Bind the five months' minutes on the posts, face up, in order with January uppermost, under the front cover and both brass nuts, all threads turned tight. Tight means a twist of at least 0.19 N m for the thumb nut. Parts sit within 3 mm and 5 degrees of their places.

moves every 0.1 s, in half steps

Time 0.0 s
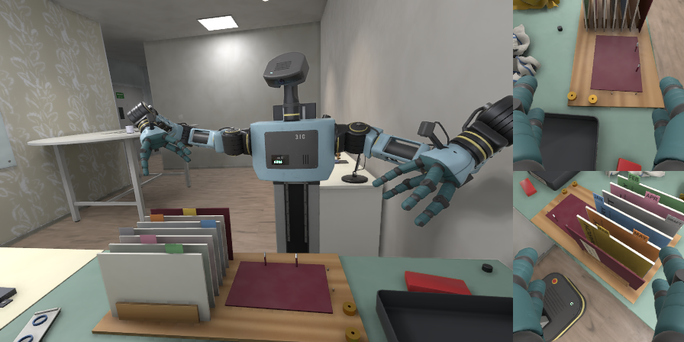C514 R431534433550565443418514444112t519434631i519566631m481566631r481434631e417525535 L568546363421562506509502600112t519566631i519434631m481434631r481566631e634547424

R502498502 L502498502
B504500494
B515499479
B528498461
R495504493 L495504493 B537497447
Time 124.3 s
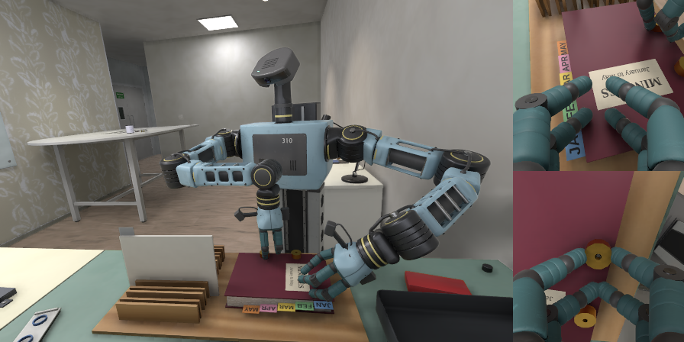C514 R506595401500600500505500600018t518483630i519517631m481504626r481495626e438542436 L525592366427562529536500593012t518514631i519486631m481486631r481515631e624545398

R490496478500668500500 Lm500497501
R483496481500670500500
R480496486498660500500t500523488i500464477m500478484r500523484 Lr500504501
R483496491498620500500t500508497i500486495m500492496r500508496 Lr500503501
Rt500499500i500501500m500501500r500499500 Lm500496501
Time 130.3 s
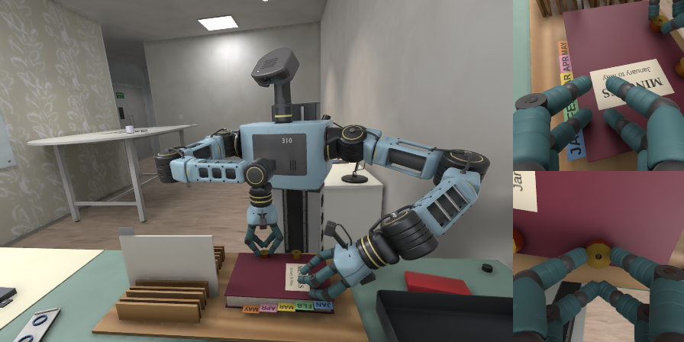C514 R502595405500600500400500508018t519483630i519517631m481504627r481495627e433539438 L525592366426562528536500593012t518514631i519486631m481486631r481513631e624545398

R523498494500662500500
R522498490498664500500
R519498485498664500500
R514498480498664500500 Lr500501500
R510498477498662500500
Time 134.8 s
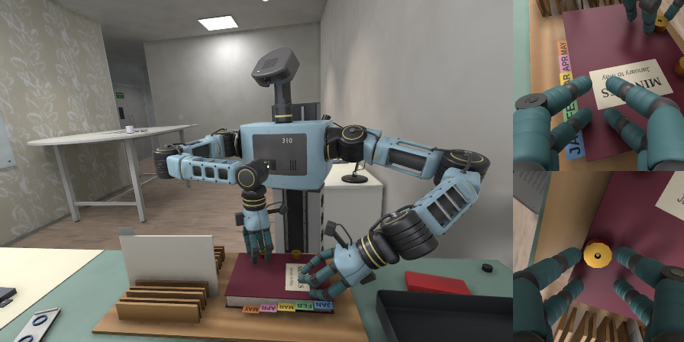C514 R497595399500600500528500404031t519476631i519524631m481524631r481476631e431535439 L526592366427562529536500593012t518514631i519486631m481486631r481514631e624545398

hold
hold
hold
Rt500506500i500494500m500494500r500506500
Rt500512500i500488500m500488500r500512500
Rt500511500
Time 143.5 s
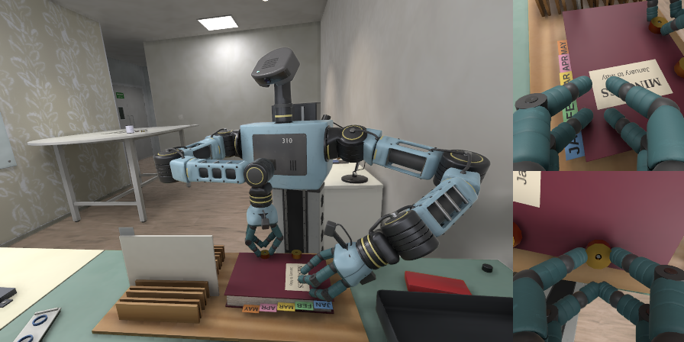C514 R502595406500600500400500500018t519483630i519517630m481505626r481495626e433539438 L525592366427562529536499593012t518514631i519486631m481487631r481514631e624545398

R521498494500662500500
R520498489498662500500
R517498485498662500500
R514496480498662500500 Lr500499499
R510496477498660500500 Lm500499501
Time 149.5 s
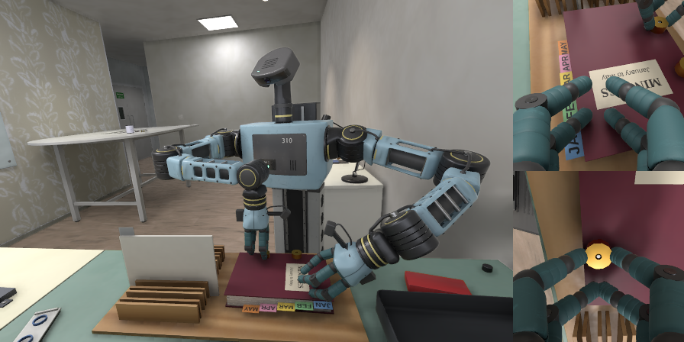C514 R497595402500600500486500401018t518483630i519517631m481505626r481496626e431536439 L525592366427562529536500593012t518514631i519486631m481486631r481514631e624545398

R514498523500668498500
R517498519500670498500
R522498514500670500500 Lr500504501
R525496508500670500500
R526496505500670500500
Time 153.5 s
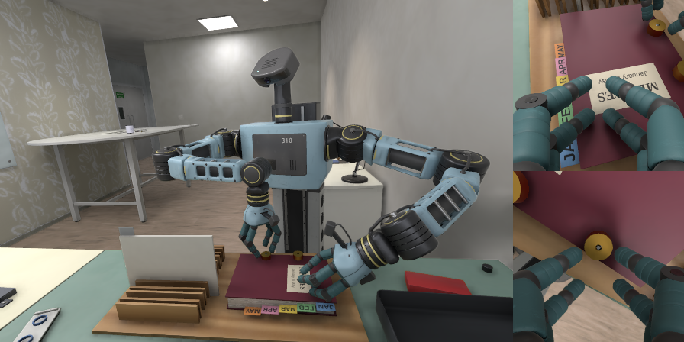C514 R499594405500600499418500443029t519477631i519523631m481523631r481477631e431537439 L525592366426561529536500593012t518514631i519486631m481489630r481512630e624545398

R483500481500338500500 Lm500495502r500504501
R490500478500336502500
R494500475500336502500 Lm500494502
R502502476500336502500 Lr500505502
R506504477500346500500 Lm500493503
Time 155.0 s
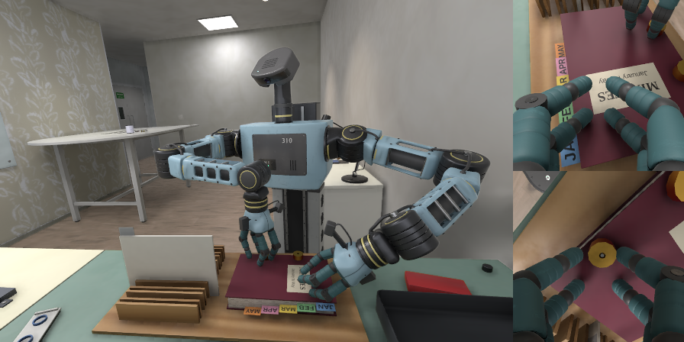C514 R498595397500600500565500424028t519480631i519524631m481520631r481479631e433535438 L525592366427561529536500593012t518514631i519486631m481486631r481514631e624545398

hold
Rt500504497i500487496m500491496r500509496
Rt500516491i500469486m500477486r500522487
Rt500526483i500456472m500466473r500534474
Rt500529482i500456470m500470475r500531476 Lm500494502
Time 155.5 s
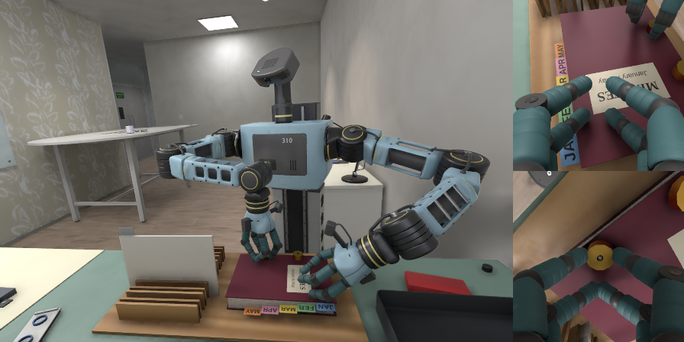C514 R499596397500600500570500428019t519484629i519519630m481504625r481495626e434535437 L525592366426561529536500593012t518514631i519486631m481484631r481514631e624545398

R498498500500506500500t500531482i500455470m500470477r500530477
R498498502500510500500t500528485i500458474m500474481r500527481 Lm500495502
R496498501500518500500t499530483i500455469m500471477r500530477
R495498503500528500500 Lm500496502
R495498505500542500500
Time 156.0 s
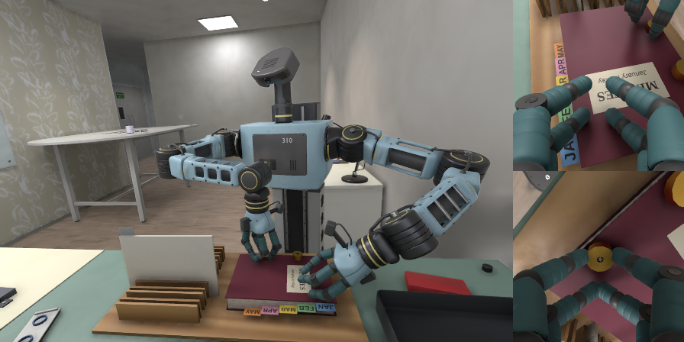C514 R499596397500600500563500422018t518485629i519519630m481504625r481495626e434535437 L525592366426561528536500593012t518514631i519486631m481484632r481515632e624545398

R492498509500558500500t501530483 Lr500504501
R492498513500578500500 Lm500497502
R493498517500594500500
R495498519500606500500 Lm500497501
R497498520500610500500 Lr500502500
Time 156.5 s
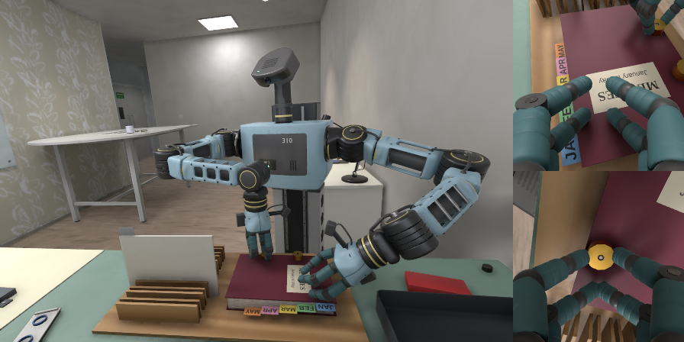C514 R498595399500600499520500402018t517485629i519519630m481504625r481495626e432536438 L525592366426561528536500593012t518514631i519486631m481485632r481516632e624545398

R499498520500612498500t501528484 Lm500497501
R501498518500614498500 L499504504m500498501r500501500
R509498518500616498500
R515498517500614500500 L499504504m500498501r500499500
R520498516500614500500
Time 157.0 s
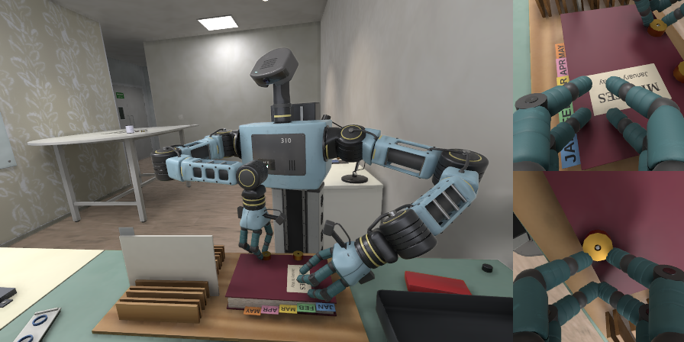C514 R497596403499600500442500418009t516488628i519513629m481504625r481495626e431537440 L525592366427562528536500593012t518514631i519486631m481485632r481516631e624545398

R525498510500614498500
R528498505500614498500 Lm500499500r500498500
R530498503498612498500t503524485i500460470m500469476r500531476 L504508501
R532498502498610498500t502515491i500467474m500468475r500532475
R531496497498610500500t502513493i500467475m500469476r500532476 Lm500501500
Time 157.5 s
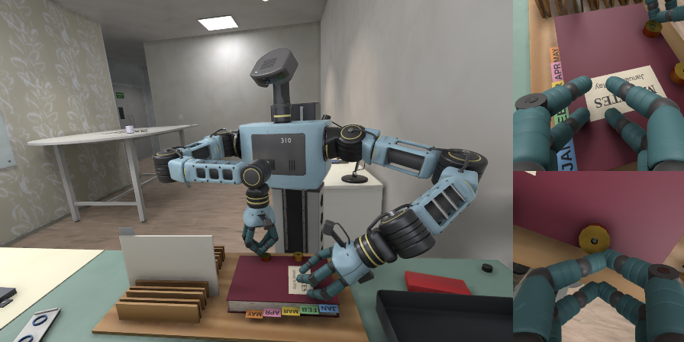C514 R500596406500600500402500480000t517502622i519508627m481504626r481495626e432538439 L525592366427562528536501593012t518514631i519486631m481483632r481514631e624545398

R530496493500610500500t501512494i500467475m500469477r500531477 L504506501
R530496491500610500500t501510495i500467477m500471479r500530479 Lm500502500
R528496489498610500500t501489507i500499500m500502502r500499502 Lm500503500
R526498488498610500500t502498503i500484493m500489495r500512495 Lm500504500
R525498486498610500500t502489507i500497500m500502502r500498502 Lm500505499
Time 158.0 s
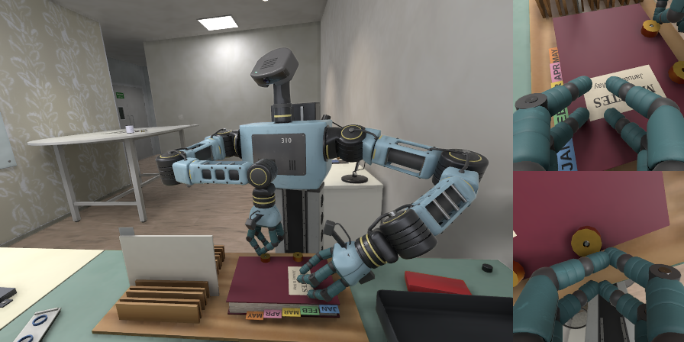C514 R504596405499600500415499552000t518503624i519512630m481506628r481494628e435540437 L525592366426562528536501593012t518514631i519486631m481483632r481514631e624545398

R523498484498608500500t501483508i500499501m500505503r500495503 L502508502
R517498487498578500500t501480509m500505503 Lm500506498
R512498490498546500500t501477509 Lm500507498
Rt501475509 L502506502
Rt501473509 L502506502m500507498
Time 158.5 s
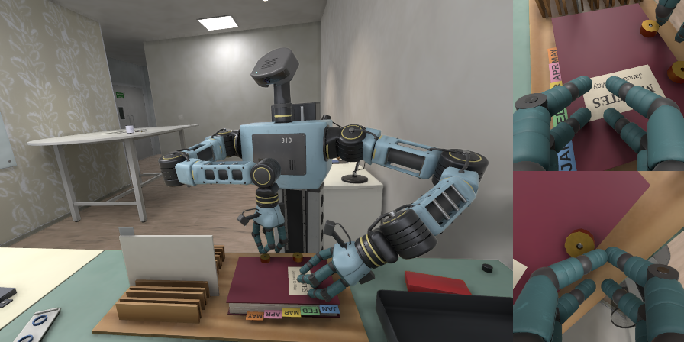C514 R505595404499600500444499583000t519501626i519513632m481510631r481489631e437541436 L525592366426562528536501593012t518514631i519486631m481485631r481513631e624545398

Rt501471509 Lr500501500
Rt501469508 L502508502m500505499
R502500498500500500500t500468508
Rt500466508 Lr500503501
Rt499466507 Lm500502500r500504501
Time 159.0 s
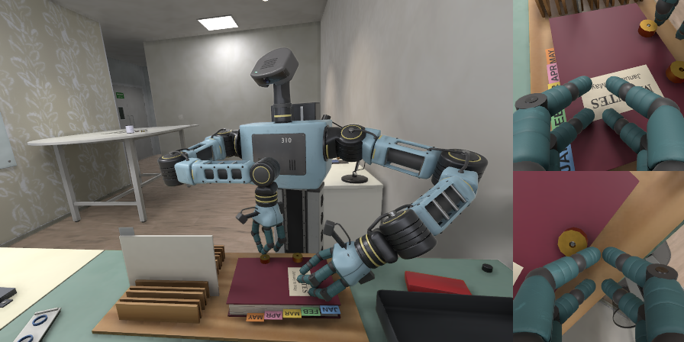C514 R505595405499600500446499584001t520494629i519512631m481511631r481489631e437541436 L525592366427562528536501593012t518514631i519486631m481488630r481512630e624545398

Rt499467506 Lm500501500
Rt499467506
Rt499467506 Lr500504502
R508502491t499466505 Lm500500501r500505502
R508498491499494496500t498464505i500502500m500502500r500498500 L502508500
R507492493499486494500t498454501i500512500m500513500r500487500 Lm500499500
R509486494499476496500t499456500 Lr500505502
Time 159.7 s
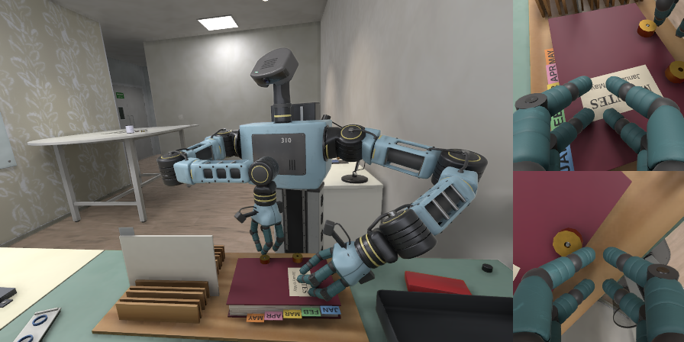C514 R503594405499600500446499584012t519486631i519514631m481514631r481486631e436541437 L525592366427562528536501593012t518514631i519486631m481488631r481513631e624545398

R510482492499454496500 Lm500499500
R501482496500434500500t500504499 Lr500506502
R493486495500410500500t501523500 L503506505m500499501
R490490488500392500500t501524500 L501504504
R487496481500384500500t501515499 Lm500499501
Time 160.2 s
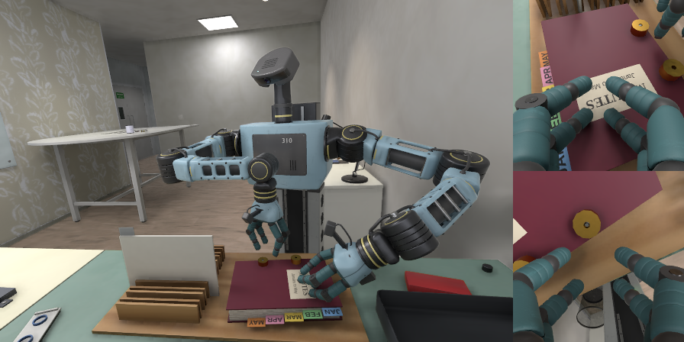C514 R504591403500600500415500553037t519470632i519523631m481523631r481476631e436538437 L525592366426561528536500593012t518514631i519486631m481487631r481514631e624545398

R487498480500384500500t500507499
R487502481498396500500
R488504486498414500500 Lm500498501
R492504490498442500500
hold
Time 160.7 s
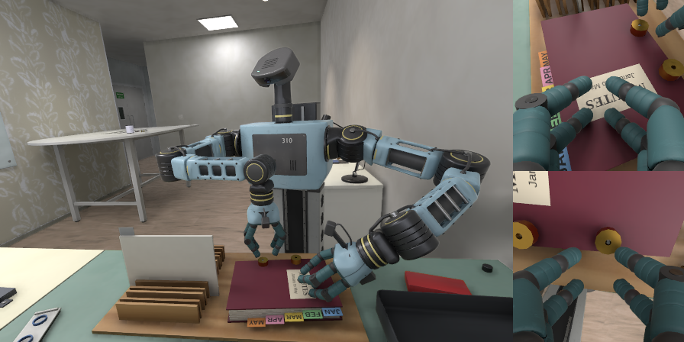C514 R502592399500600500400500490031t519476631i519523631m481524631r481476631e435537437 L525592366426561528536500593012t518514631i519486631m481487631r481514631e624545398

R498500500500486500500
R498500502
hold
hold
R496500499500496500500 Lm500498500
R492500499500490500500
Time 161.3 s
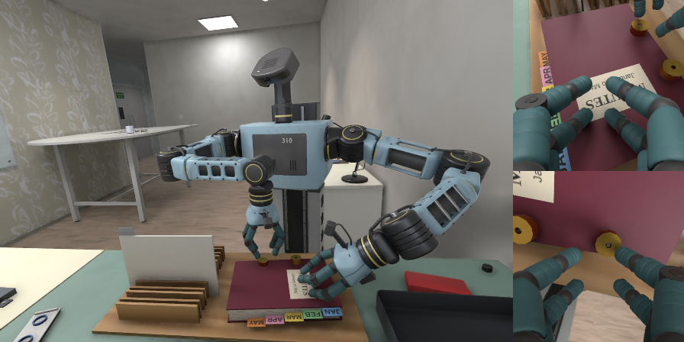C514 R502592399500600500401500484031t519476631i519523631m481524631r481476631e435537437 L525592366426561528536500593012t518514631i519486631m481487631r481514631e624545398

R487500494500480500500
R483500493500474500500 Lm500498501
R483504491500474500500
R487510494500480500500
R490516496
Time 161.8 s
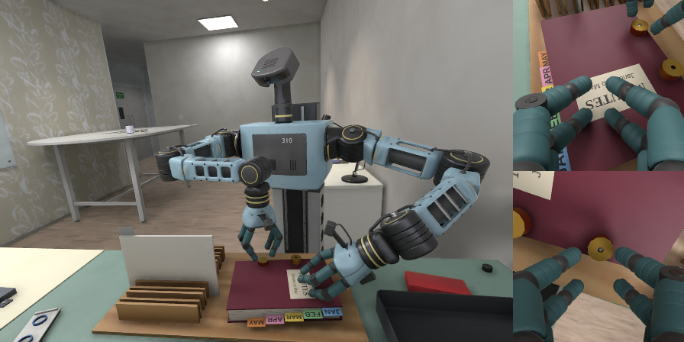C514 R499592398500600500404500471031t519476631i519523631m481524631r481476631e434537438 L525592366427561529536500593012t518514631i519486631m481486631r481514631e624545398

R496520499
R498516502
Lm500497501
hold
hold
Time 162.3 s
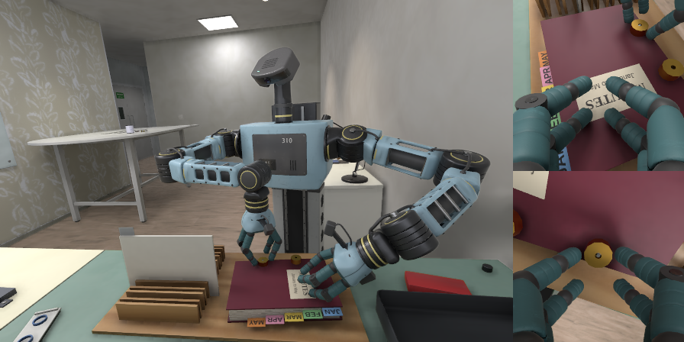C514 R499595397500600500405500468031t519476631i519523631m481524631r481476631e434538438 L525592366426561529536500593012t518514631i519486631m481486631r481514631e624545398

hold
Rt500512500i500488500m500488500r500512500
hold
Rt500504499i500497499m500496499r500504499
Rt500511494i500480490m500484492r500516492
R498502502t500523487i500463477m500470480r500530480
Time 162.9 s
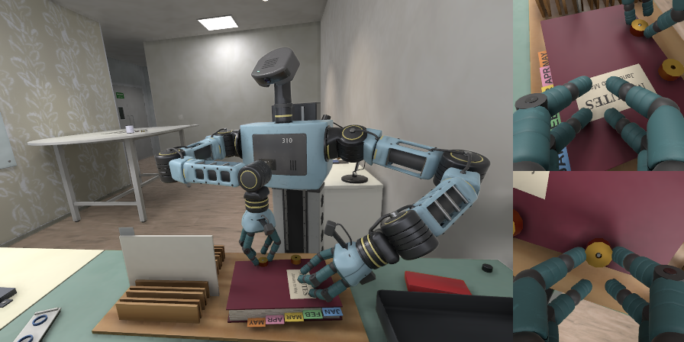C514 R499595397500600500405500467021t519482631i519519632m481513630r481487630e434538438 L525592366426561529536500593012t518514631i519486631m481486631r481514631e624545398

Rt500530482i500455467m500462471r500537471
R500500502498504500500m500471477r500529477
R502498502498510500500t500531482i500455466m500470476r500530477
R502498502500518500500
R504498503500524500500
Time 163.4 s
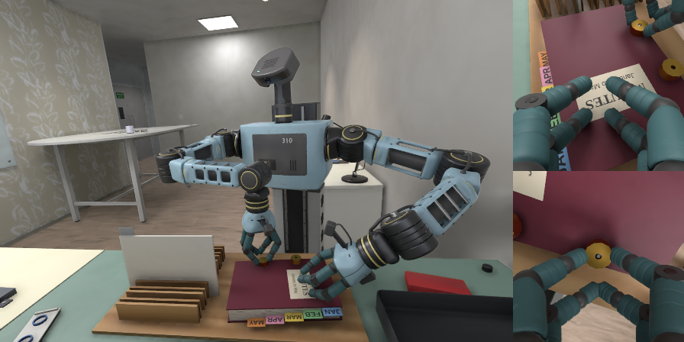C514 R499595397500600500404500471018t518483630i519517631m481505626r481495626e434538438 L525592366426561529536500593012t518514631i519486631m481486631r481514631e624545398

R504498503500530500500
R504498503500534498500
R504498503500530498500
hold
hold
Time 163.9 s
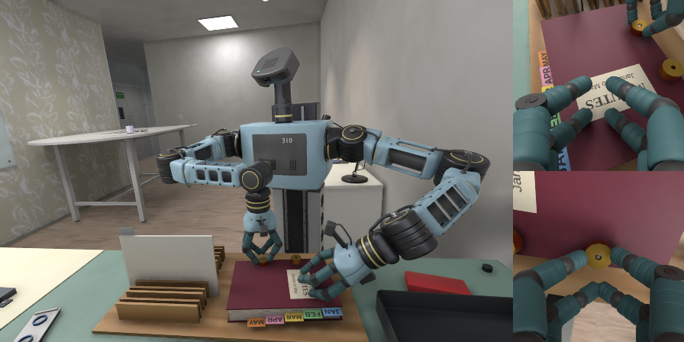C514 R500595397500600500401500487018t516483630i519518631m481505626r481495626e434539437 L525592366427561529536500593012t518514631i519486631m481486631r481514631e624545398

hold
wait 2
Rt502517493i499473487m500483490r500517490
Rt501500500i500501500m500499500r500499500
Rt500498500i500502500m500502500r500498500 Lm500496502
Rt500496500i500504500m500504500r500496500
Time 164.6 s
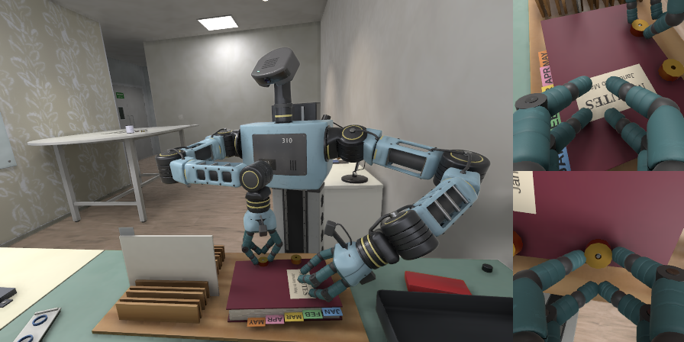C514 R500595398500600500401501490024t516480630i519520631m481507627r481492627e434539437 L525592366427561529536500593012t518514631i519486631m481486631r481514631e624545398

hold
hold
Rm500506501r500494501 Lm500496501
Rt501500500i500501500m500509503r500491503
R500492502t502499501m500511504r500490504 L500500502
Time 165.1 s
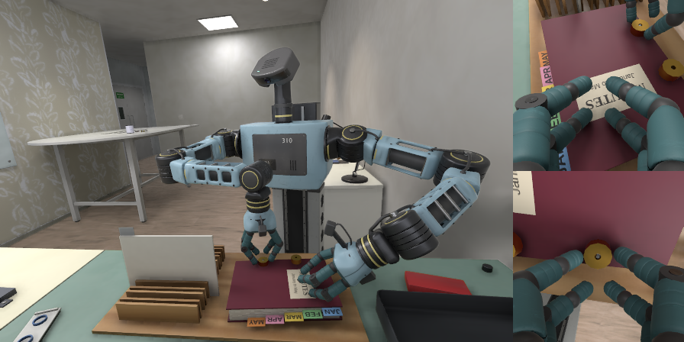C514 R500595397501600500400501491029t517478630i519523631m481515628r481485628e434539438 L525592366427562529536500593012t518514631i519486631m481486631r481515631e624545398

R500480502i500501500m500509503r500491503 L500492500
R516468501m500506502 L500488490500496500500r500504501
R544462502m500504501r500496501 L502488476500494500500
R561466501500490500500 L503494470500492500500m500501500r500498500
R559478500500468500500r500498501 L504506476m500503499r500496499
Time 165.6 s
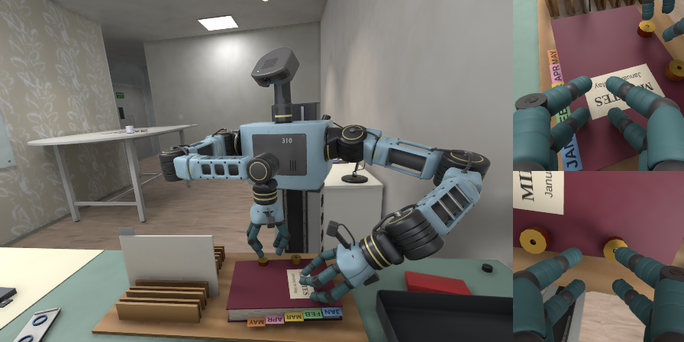C514 R505590397501600500401501490030t518477631i519523631m481522631r481478631e438537435 L526591363426562527534500594012t518514631i519486631m481483632r481518632e624545398

R545488498498438500500 L502512486
R533494496498406500500 L499510496
R528498493498382500500
R526498490498370500500
R525500486500364500500
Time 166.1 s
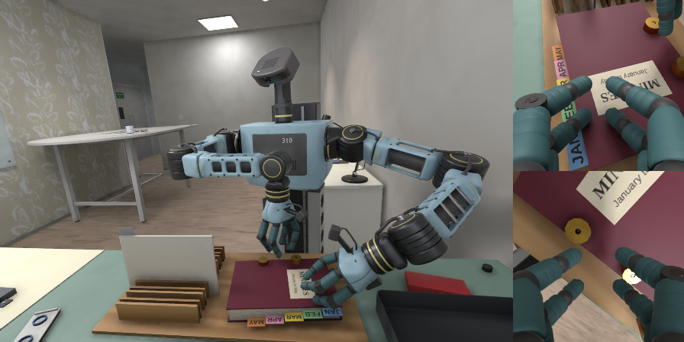C514 R513589396500600500429500429030t518477631i519523631m481523631r481477631e445535432 L526592361426561526533500594012t518514631i519486631m481486631r481515631e623546397

R517500483500360500500
R514500480500360500500 Lr500498499
R512500480498360500500
R514498480498370500500
R515498484498390500500
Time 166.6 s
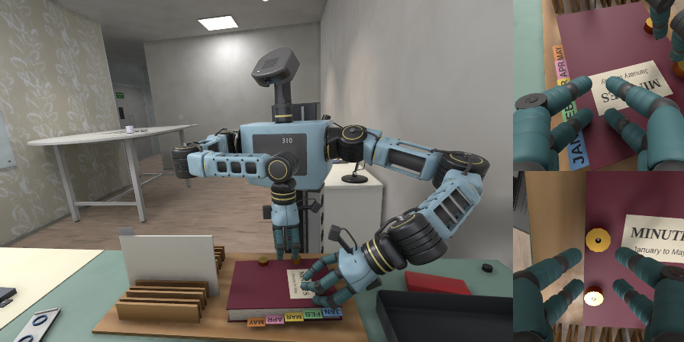C514 R516589392500600500512500401030t518477631i519523631m481523631r481477631e449534430 L526592361426561526533500594012t518514631i519486631m481487631r481514631e623546397

R514498488500420500500
R509500495500452500500
R504500499
Lm500499501
Lr500500501
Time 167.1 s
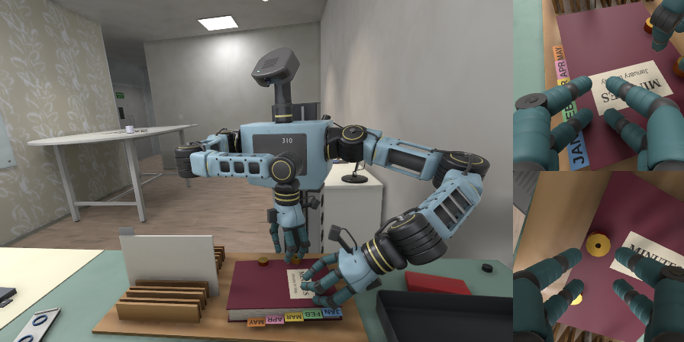C514 R517589390500600500539500408030t518477631i519523631m481523631r481477631e451534430 L526592361425561526533500594012t518514631i519486631m481487631r481514631e623546397

hold
hold
Lr500501500
L500504502
L500506502
Lm500498501
L499508504r500501500
hold
hold
Lm500497501
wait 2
R500500500500498500500 Lr500502501
R500502500500494500500 Lm500497501
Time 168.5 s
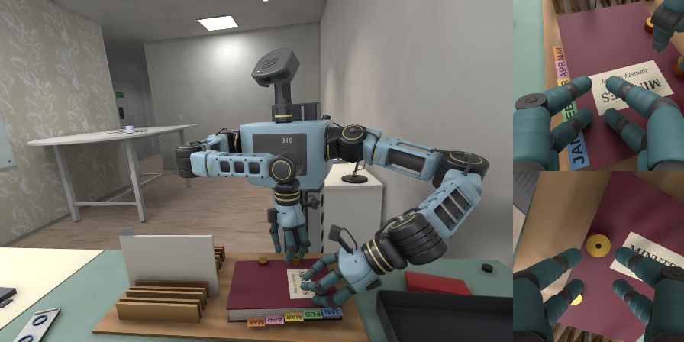C514 R517589390500600500540500408030t518477631i519523631m481523631r481477631e452534430 L526592361425561526533500594012t518514631i519486631m481487631r481514631e623546397

R500504500500486500500
R502506498500478500500 Lm500496501
R502510498500472500500
R503512496500468500500
R502516498498472500500
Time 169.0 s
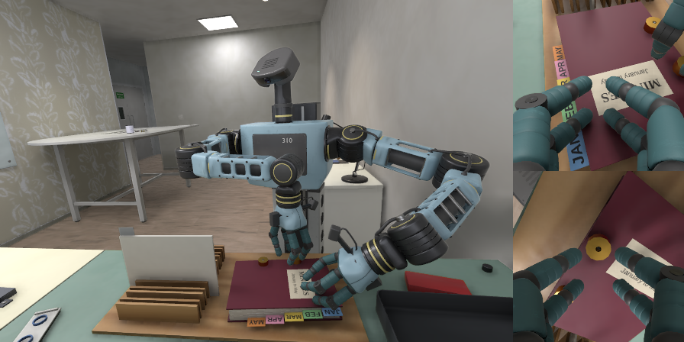C514 R518591390500600500554500416030t518477631i519523631m481523631r481477631e452534429 L526592361425561526533500594012t518514631i519486631m481486631r481513631e623546397

R500520498498480500500 Lm500496502
R500522500498488500500
R500522500500494500500 Lr500503502
R500516500
hold
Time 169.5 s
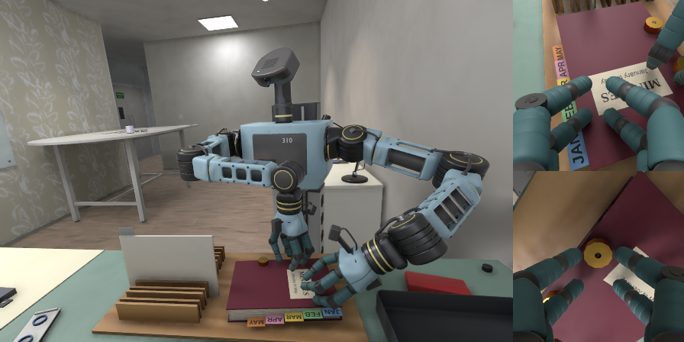C514 R518594389500600500560500420030t518477631i519523631m481523631r481477631e453536429 L526592361425561526533500594012t518514631i519486631m481486631r481513631e623546397

Lr500504501
hold
hold
R500500502t501506500i500494500m500495500r500506500 Lr500504501
Rt501512500i500488500m500489500r500512500
Rt500509500i500491500m500491500r500509500 Lm500495502r500504501
